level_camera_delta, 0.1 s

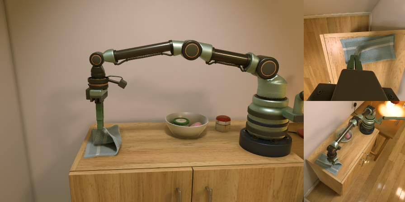R -180 316 795, -2 100 0, 7 0 100, 3. Camera 409, 0 27 96, 100 0 0

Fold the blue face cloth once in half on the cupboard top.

R490510488500500504501
